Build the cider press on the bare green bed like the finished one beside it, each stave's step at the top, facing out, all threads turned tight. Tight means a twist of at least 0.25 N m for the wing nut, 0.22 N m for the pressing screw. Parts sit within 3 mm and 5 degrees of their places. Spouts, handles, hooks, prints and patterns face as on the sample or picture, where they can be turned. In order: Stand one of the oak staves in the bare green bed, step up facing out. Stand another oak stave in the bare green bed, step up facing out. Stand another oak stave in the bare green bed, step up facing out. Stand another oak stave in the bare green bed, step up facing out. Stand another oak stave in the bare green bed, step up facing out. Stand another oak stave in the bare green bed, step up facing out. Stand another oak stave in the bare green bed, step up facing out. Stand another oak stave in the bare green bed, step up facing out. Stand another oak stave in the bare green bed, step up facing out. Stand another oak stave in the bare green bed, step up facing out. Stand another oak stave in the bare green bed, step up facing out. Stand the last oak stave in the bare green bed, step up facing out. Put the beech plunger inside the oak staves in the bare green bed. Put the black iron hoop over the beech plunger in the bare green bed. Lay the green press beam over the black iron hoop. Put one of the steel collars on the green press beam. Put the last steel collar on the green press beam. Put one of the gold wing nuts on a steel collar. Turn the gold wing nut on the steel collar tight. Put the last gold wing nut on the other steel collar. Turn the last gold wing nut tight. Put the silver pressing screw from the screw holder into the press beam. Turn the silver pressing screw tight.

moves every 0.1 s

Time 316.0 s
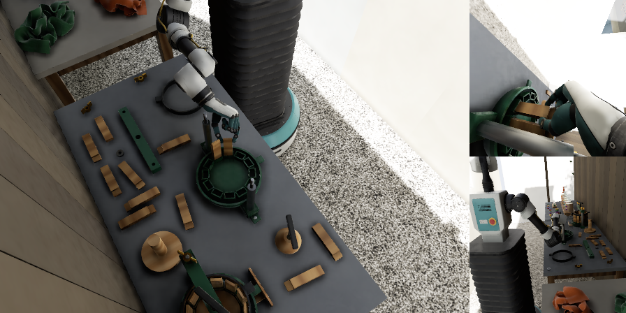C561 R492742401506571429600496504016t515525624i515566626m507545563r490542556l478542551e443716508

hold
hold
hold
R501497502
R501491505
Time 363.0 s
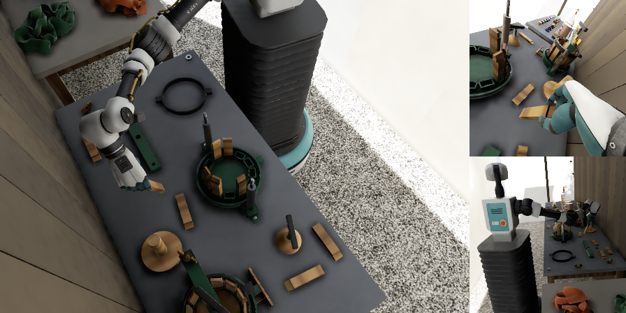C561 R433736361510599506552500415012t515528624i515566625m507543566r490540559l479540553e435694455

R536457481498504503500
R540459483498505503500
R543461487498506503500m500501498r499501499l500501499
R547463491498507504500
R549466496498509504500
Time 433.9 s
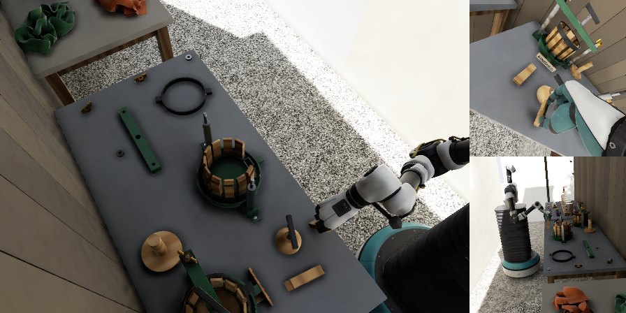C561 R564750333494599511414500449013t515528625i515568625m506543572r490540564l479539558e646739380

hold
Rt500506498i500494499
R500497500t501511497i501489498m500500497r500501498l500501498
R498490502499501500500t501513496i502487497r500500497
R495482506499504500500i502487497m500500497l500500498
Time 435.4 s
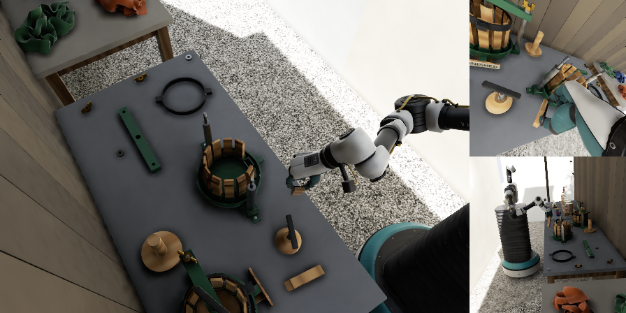C561 R543733356499600493400500506012t515529624i516567625m506545563r490542557l478542552e628714404

R478491527494520501500r500501499
R478492527494521502500
R478493526494521502500
R478493527494521503500
R478494527495520503500
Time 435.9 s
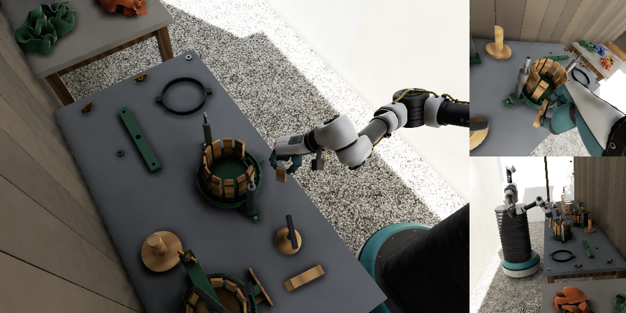C561 R532730369493598484408500539012t515529624i516567625m506545563r490542556l478542551e625709406

R478495527495520504500
R479496525495520504500
R479496526495521504500
R478497526495521504500
R478499525496520505500
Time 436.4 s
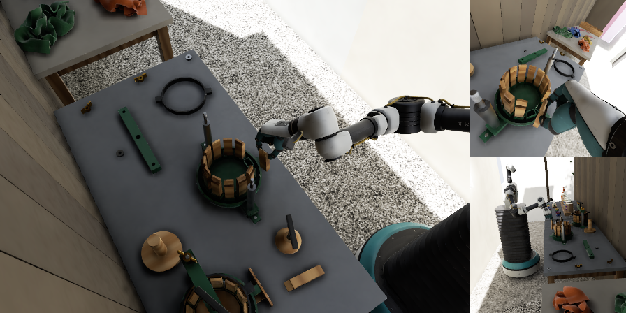C561 R519729383480596479429500570012t515529624i516567625m506545563r490542556l478542551e621710401

R479500523497519505500
R482502520497517505500
R486504515498512504500
R490506510499507502500
R494506504500503501500
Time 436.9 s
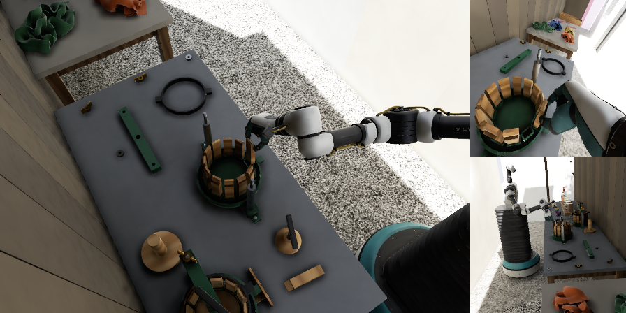C561 R510732391471594481445500584012t515529624i516567625m506545563r490542556l478542551e616711392

R498504501
R500501499
R501499499
hold
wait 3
R503498500
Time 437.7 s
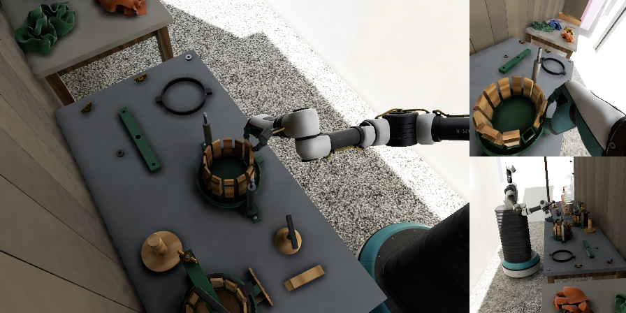C561 R510733391470594481446500584012t515529624i516567625m506545563r490542556l478542551e615712391

hold
hold
hold
R501499499501501502500
R501502499502502503500
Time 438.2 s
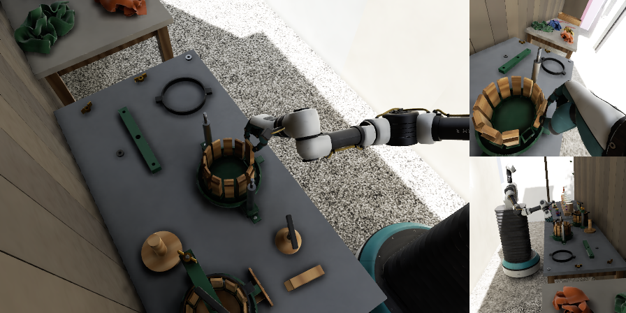C561 R510733391470594481446500584012t515529624i516567625m506545563r490542556l478542551e616712391

R502505499
R502505500501501501500
R501505500
R501505500
R501506500
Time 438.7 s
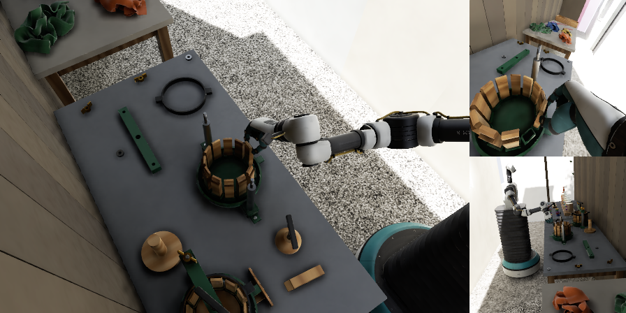C561 R510737391468593483447497585012t515529624i516567625m506545563r490542556l478542551e617714390

R502508500
R502509499
R502509499
hold
R501501500
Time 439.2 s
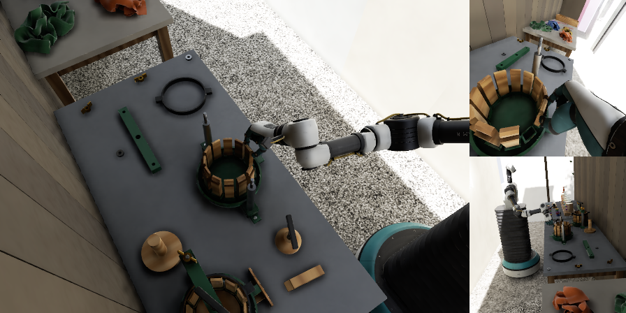C561 R510741391468593484447497585012t515529624i516567625m506545563r490542556l478542551e618716389

hold
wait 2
Rt500506499i500493499
Rt500500501i500499500
Rt500498500i500502500
Rt500498500i500503500
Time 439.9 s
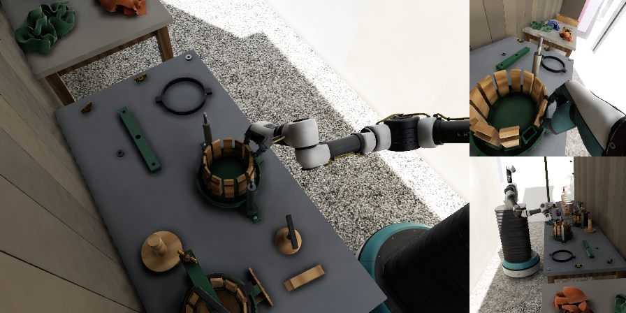C561 R510741391468593484447497585014t515527625i515568625m506545563r490542556l478542551e618716389

hold
hold
hold
hold
R504493501t500498500m500499505r500500503l500498503
R507486503t500497500m500498507r500499504l500499503
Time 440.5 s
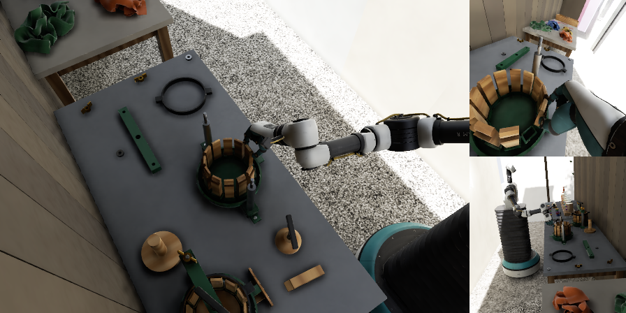C561 R510741391468593484447497585016t515526624i515570625m506545563r490542556l478542551e618716390

R511479502m500498507l501498505
R515475500500500501500m500500502r500498506l500500503
R520474488t500497500i500502500m500500502r500499505l500500502
R525477471500500502500m500500502r500499505l500500502
R527483456499500502500m500500502r500500502
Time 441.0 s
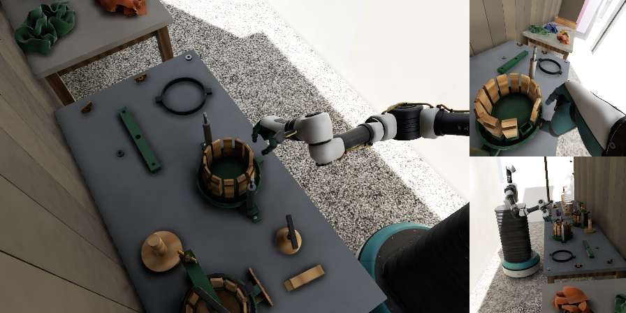C561 R517731388466593484447496585020t515522624i515572626m506543571r490540564l478541557e621714397

R525488448m500500502r500500502
R522492445499500501500m500500502l500500501
R519495442499500501500m500500502
R517497442499501501500m500500502l500499501
R515499442l501499501
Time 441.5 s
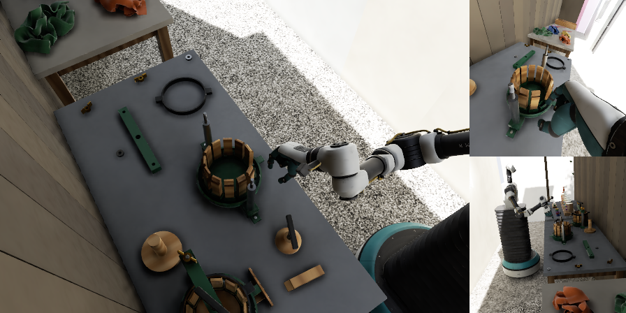C561 R527728362463591483448496585021t515521624i515573626m506543573r490540566l478540559e622726376

R514501442
R512504443500501500500
R510506442
R508508442500502499500
R508511442500502498500
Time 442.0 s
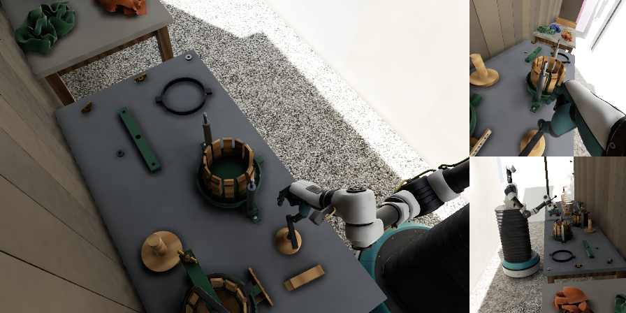C561 R533731334464592483450496586021t515521624i515573626m506543574r490540566l479539559e626731344

R507514444500503497500
R507517445501503497500
R506520446501503495500
R507526450502503494500
R509533455502504492500
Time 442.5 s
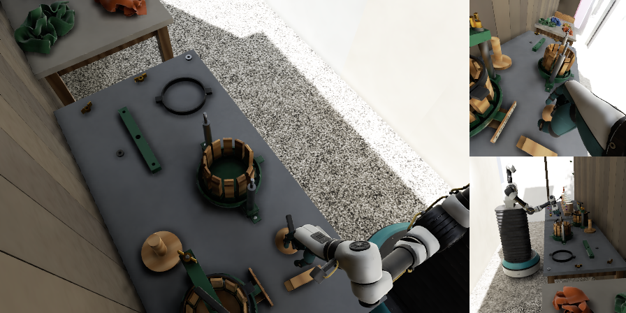C561 R535739310468594486454497589021t515521624i515573626m506543574r490540566l479539559e630726321

R511538465502505492500
R512538477501504493500
R510534489501503495500
R507526496
R504516499500501499500
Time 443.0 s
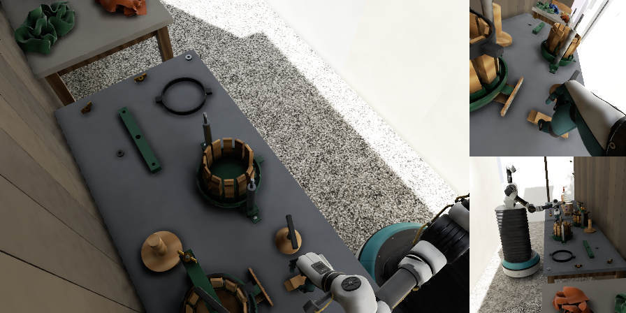C561 R540758297479597491459499591021t515521624i515573626m506543574r490540566l479539559e632723315

R503509499
R501504499
hold
hold
hold
hold
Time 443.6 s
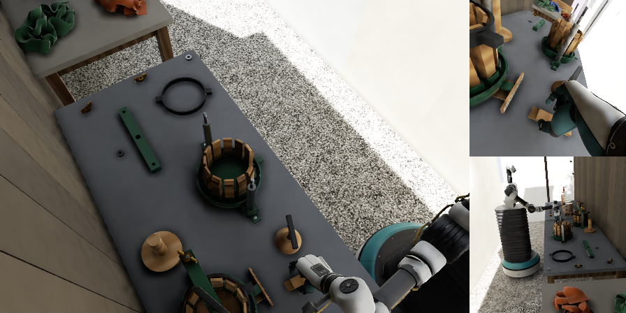C561 R540761297479597491460500591021t515521624i515573626m506543574r490540566l479539559e632723315

hold
R501504500
R500509501
R500514501
R500514500500499500500
R500514499
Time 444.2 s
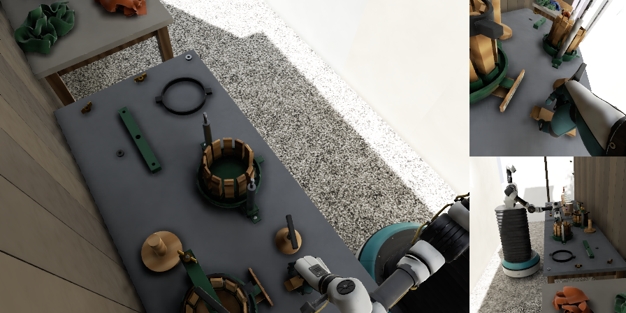C561 R540766297479597491459500591021t515521624i515573626m506543574r490540566l479539559e632723316

R500511499
R501506500
R501501500
hold
Rt500505500i500495500
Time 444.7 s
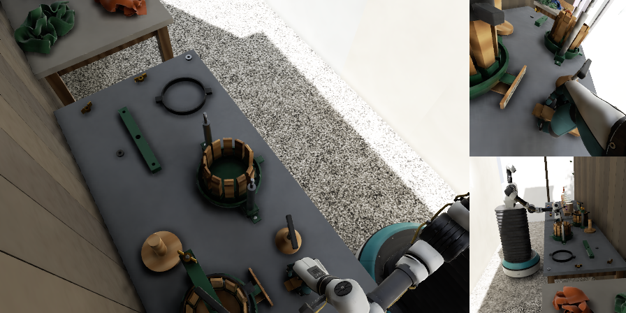C561 R540769297479597491459500591021t515521624i515573626m506543574r490540566l479539559e632723316

hold
Rt500505500i500494500
Rt500504500i500494500
Rt500504500i500494500
Rt500501499i500498499r500500499
